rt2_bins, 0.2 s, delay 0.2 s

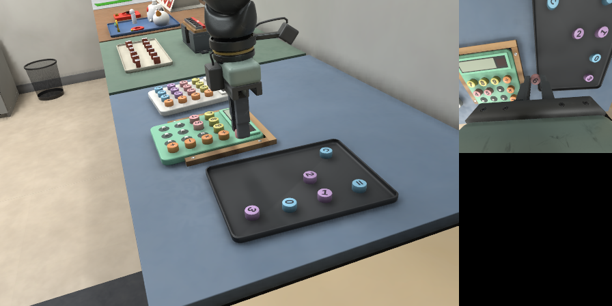R 486 489 72, 0 0 -100, -3 -100 0, 19. Camera 312 -73 369, 22 83 -51, 95 -31 -10

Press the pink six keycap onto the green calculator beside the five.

0 122 143 128 128 128 157 254
